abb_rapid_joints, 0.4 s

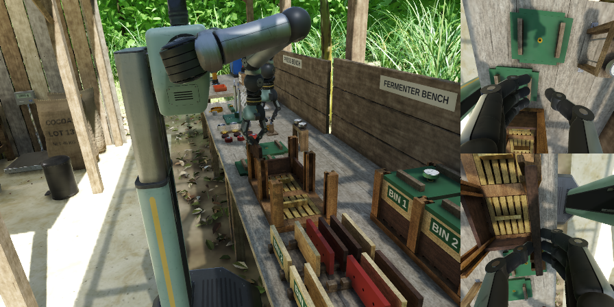R joints 103 -12 -110 112 -65 8 27, 284 93 230, -6 -5 -100, -99 -11 7, 8, tips 0 -13 144, 23 12 146, 0 12 146, -23 12 146. L joints 110 77 -126 115 -73 -4 -48, 404 433 218, 0 1 -100, 99 10 0, 24, tips 0 22 145, 23 -20 147, 0 -20 147, -23 -20 147. Torso joints 842. Base. Camera 152 -1165 690, 2 93 -38, 99 -6 -8
T_ROB_R: MoveAbsJ [102.8,-12.2,-110.0,112.2,-64.7,7.5,26.7], vmax, fine, tool0;
T_ROB_R: g_MoveTo 7.5;
T_ROB_R: Set_thumb [0.0,-13.3,143.8];
T_ROB_R: Set_index [23.0,12.2,145.8];
T_ROB_R: Set_middle [0.0,11.9,146.3];
T_ROB_R: Set_ring [-23.0,12.0,145.9];
T_ROB_L: MoveAbsJ [110.1,77.4,-126.2,115.4,-73.2,-3.7,-47.8], vmax, fine, tool0;
T_ROB_L: g_MoveTo 24.0;
T_ROB_L: Set_thumb [0.0,21.8,144.9];
T_ROB_L: Set_index [23.0,-19.8,146.7];
T_ROB_L: Set_middle [0.0,-19.8,146.7];
T_ROB_L: Set_ring [-23.0,-19.9,146.8];
Set_torso [841.9];
Set_base [0.0,0.0,0.0];

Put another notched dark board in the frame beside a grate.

T_ROB_R: MoveAbsJ [91.4,-13.4,-118.4,105.9,-61.5,-2.7,21.2], vmax, fine, tool0;
T_ROB_R: g_MoveTo 0.0;
T_ROB_R: Set_thumb [0.0,12.7,129.7];
T_ROB_R: Set_index [23.0,-3.0,139.4];
T_ROB_R: Set_middle [0.0,-8.1,137.3];
T_ROB_R: Set_ring [-23.0,-3.2,139.3];
T_ROB_L: MoveAbsJ [109.9,77.3,-126.3,115.3,-73.0,-3.8,-47.9], vmax, fine, tool0;
T_ROB_L: g_MoveTo 23.5;
T_ROB_L: Set_thumb [0.0,21.7,144.9];
T_ROB_L: Set_index [23.0,-20.6,146.8];
T_ROB_L: Set_middle [0.0,-20.6,146.8];
T_ROB_L: Set_ring [-23.0,-20.6,146.8];
Set_torso [843.3];
Set_base [0.1,0.0,0.0];
